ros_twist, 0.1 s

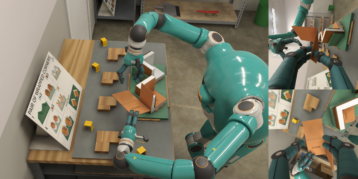R 534 -21 311, 14 10 -98, -94 -29 -17, 51, tips 0 -35 145, 12 33 147, -12 33 147. L 527 112 224, -35 -94 0, 0 0 -100, 0, tips 0 6 144, 12 -7 146, -12 -7 146. Base. Camera 687 930 1228, -13 -69 -71, -99 15 4

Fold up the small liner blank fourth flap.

right_twist: {linear: {x: -0.048, y: -0.087, z: -0.054}, angular: {x: 0.41, y: 0.60, z: -1.23}}
right_gripper: {position: 0.046}
right_thumb: {thumb_x: 0.000, thumb_y: 0.016, thumb_z: 0.000}
right_index: {index_x: 0.000, index_y: -0.019, index_z: -0.005}
right_middle: {middle_x: 0.000, middle_y: -0.024, middle_z: -0.005}
left_twist: {linear: {x: -0.076, y: -0.053, z: -0.002}, angular: {x: 0.00, y: 0.00, z: 0.00}}
left_gripper: {position: 0.000}
left_thumb: {thumb_x: 0.000, thumb_y: 0.000, thumb_z: 0.000}
left_index: {index_x: 0.000, index_y: 0.000, index_z: 0.000}
left_middle: {middle_x: 0.000, middle_y: 0.000, middle_z: 0.000}
cmd_vel: {linear: {x: 0.000, y: 0.000}, angular: {z: 0.00}}
